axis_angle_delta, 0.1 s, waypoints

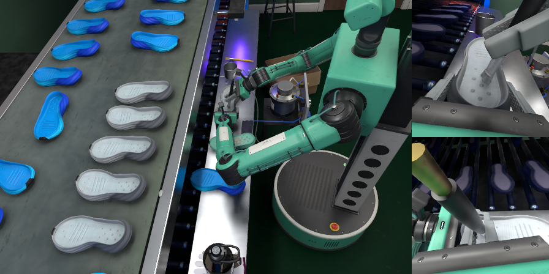R 591 -45 809, 75 30 -60, 39 -92 3, 15. L 595 -46 720, 24 -88 -40, -96 -26 0, 97. Base. Camera 151 981 1920, 32 -53 -78, -92 -38 -11

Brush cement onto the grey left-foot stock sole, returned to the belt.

right position: -1.8 3.0 0.0; rotation: 0.16 0.97 -0.19 1.2; gripper: 0.0
left position: 0.0 0.0 0.1; rotation: 0.93 -0.34 0.12 0.3; gripper: 9.2
base: 0.0 0.0 0.0
